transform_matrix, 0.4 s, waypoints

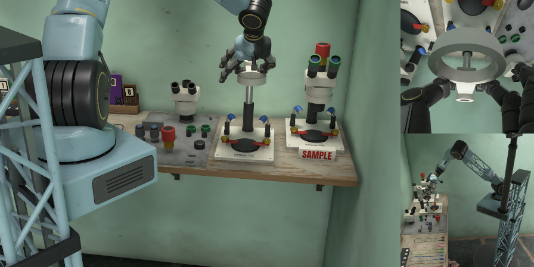R 805 177 267, 43 39 -81, -67 74 0, 31, tips 0 -31 175, 30 95 176, 0 24 177, -30 97 176. Base. Camera -305 -753 717, 62 66 -43, 73 -69 -1
matrix: -0.604 -0.669 0.433 0.805 -0.546 0.743 0.387 0.177 -0.580 -0.002 -0.814 0.267; gripper: 0.031; thumb: 0.000 -0.031 0.175; index: 0.030 0.095 0.176; middle: 0.000 0.024 0.177; ring: -0.030 0.097 0.176
base: 0.000 0.000 0.000

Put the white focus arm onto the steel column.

matrix: -0.604 -0.667 0.436 0.804 -0.545 0.745 0.384 0.176 -0.581 -0.005 -0.814 0.259; gripper: 0.017; thumb: 0.000 0.002 0.161; middle: 0.000 -0.024 0.149
